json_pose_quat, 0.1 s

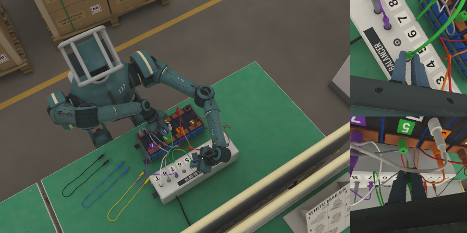R 336 158 183, 51 29 -81, -49 87 0, 10. L 528 181 174, -39 -42 -82, -74 67 0, 10. Base. Camera 950 -103 1617, -42 21 -88, 52 85 -4
{"right": {"position": [0.336, 0.158, 0.183], "rotation": [0.299, -0.243, 0.920, 0.077], "gripper": 0.010}, "left": {"position": [0.528, 0.181, 0.174], "rotation": [0.274, 0.385, -0.873, 0.121], "gripper": 0.010}, "base": [0.000, 0.000, 0.000]}

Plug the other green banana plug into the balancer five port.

{"right": {"position": [0.335, 0.157, 0.181], "gripper": 0.000}, "left": {"position": [0.527, 0.181, 0.172], "gripper": 0.000}}
